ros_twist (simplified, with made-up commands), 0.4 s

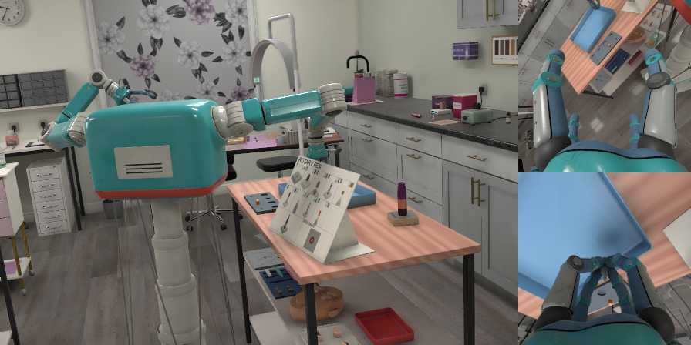R 386 -485 130, 1 0 -100, -55 84 -1, 8, tips 0 -11 122, 11 0 122, 0 11 122, -11 0 122. L 389 222 433, 9 -76 -64, -96 -23 14, 126, tips 0 73 123, 73 0 123, 0 -73 123, -73 0 123. Base. Camera -1762 -783 658, 95 24 -22, 22 -97 -9

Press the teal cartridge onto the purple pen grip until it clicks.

right_twist: {linear: {x: -0.116, y: -0.212, z: 0.037}, angular: {x: 0.00, y: 0.00, z: 0.00}}
right_gripper: {position: 0.000}
right_thumb: {thumb_x: 0.000, thumb_y: 0.000, thumb_z: 0.000}
right_index: {index_x: 0.000, index_y: 0.000, index_z: 0.000}
right_middle: {middle_x: 0.000, middle_y: 0.000, middle_z: 0.000}
right_ring: {ring_x: 0.000, ring_y: 0.000, ring_z: 0.000}
left_twist: {linear: {x: -0.001, y: 0.000, z: 0.000}, angular: {x: 0.00, y: 0.00, z: 0.00}}
left_gripper: {position: 0.126}
left_thumb: {thumb_x: 0.000, thumb_y: 0.000, thumb_z: 0.000}
left_index: {index_x: 0.000, index_y: 0.000, index_z: 0.000}
left_middle: {middle_x: 0.000, middle_y: 0.000, middle_z: 0.000}
left_ring: {ring_x: 0.000, ring_y: 0.000, ring_z: 0.000}
cmd_vel: {linear: {x: 0.000, y: 0.000}, angular: {z: 0.000}}
